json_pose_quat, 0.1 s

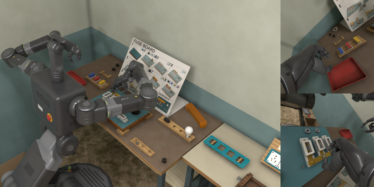R 426 11 84, 0 0 -100, -66 75 0, 15, tips 17 26 107, 17 69 108, 6 43 73, -10 41 64, -22 40 58. L 362 408 173, 0 0 -100, -100 0 0, 28, tips 15 -25 124, 24 -68 125, 6 -68 126, -10 -40 66, -22 -39 59. Base. Camera -507 -1193 1272, 53 58 -62, 74 -67 1
{"right": {"position": [0.426, 0.011, 0.084], "rotation": [0.003, 0.352, -0.936, 0.001], "gripper": 0.015, "thumb": [0.017, 0.026, 0.107], "index": [0.017, 0.069, 0.108], "middle": [0.006, 0.043, 0.073], "ring": [-0.010, 0.041, 0.064], "little": [-0.022, 0.040, 0.058]}, "left": {"position": [0.362, 0.408, 0.173], "rotation": [0.001, 0.706, -0.708, 0.000], "gripper": 0.028, "thumb": [0.015, -0.025, 0.124], "index": [0.024, -0.068, 0.125], "middle": [0.006, -0.068, 0.126], "ring": [-0.010, -0.040, 0.066], "little": [-0.022, -0.039, 0.059]}, "base": [0.000, 0.000, 0.000]}

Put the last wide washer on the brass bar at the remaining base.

{"right": {"position": [0.411, -0.023, 0.104], "rotation": [0.003, 0.372, -0.928, 0.001], "gripper": 0.018, "thumb": [0.017, 0.024, 0.107], "index": [0.017, 0.070, 0.108], "middle": [0.006, 0.043, 0.074], "ring": [-0.010, 0.041, 0.066], "little": [-0.021, 0.039, 0.059]}, "left": {"position": [0.362, 0.407, 0.174], "little": [-0.021, -0.039, 0.059]}}
